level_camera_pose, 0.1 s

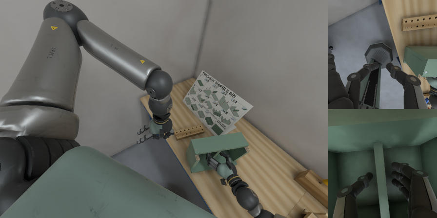R 284 684 241, -20 37 91, -98 -3 -20, 43, tips 0 -32 145, 23 30 147, 0 30 147, -23 30 147. L -13 517 258, -1 100 0, 100 1 8, 16, tips 0 18 145, 23 -103 129, 0 -16 147, -23 -102 129. Base. Camera 776, 0 77 64, 100 0 0
R571671310480537591402497480043t500500500i500500500m500500500r500500500 L497629315499600500600501508016t500500500i500500500m500500500r500500500 B500500500

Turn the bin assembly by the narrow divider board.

R571671310480537591402497480035t500504500i500496500m500496500r500496500 Li500500501r500501500
